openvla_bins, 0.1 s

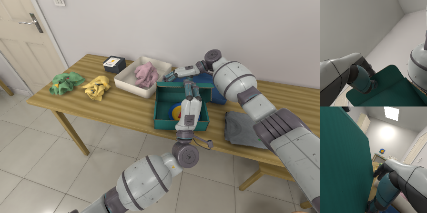R 75 -89 844, -41 72 56, -91 -28 -31, 90, tips 21 3 153, 30 114 155, 6 113 154. L 114 -75 601, 2 -79 61, 1 61 79, 0, tips 21 -49 152, 30 -68 155, 6 -69 154. Base. Head -5 46. Camera 1436, 0 -70 -72

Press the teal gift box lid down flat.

128 128 128 128 128 128 193 129 127 128 128 128 128 128 128 128 128 133 131 132 128 128 0 128 128 128 128 128 128 128 128 128 128 128 128 128 128
